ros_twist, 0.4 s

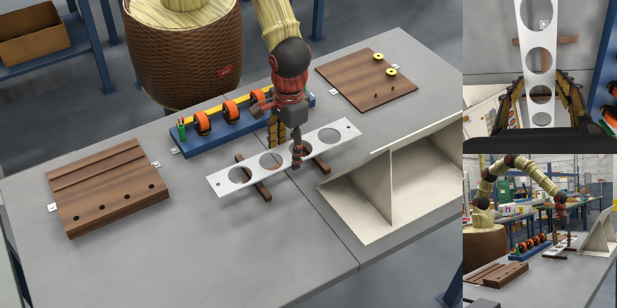R 664 -201 74, 0 -1 -100, -97 25 0, 71. Camera 1237 -832 992, -53 43 -73, 67 74 -5

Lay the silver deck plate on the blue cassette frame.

twist: {linear: {x: -0.197, y: 0.051, z: 0.088}, angular: {x: 0.00, y: -0.01, z: 0.00}}
gripper: {position: 0.062}
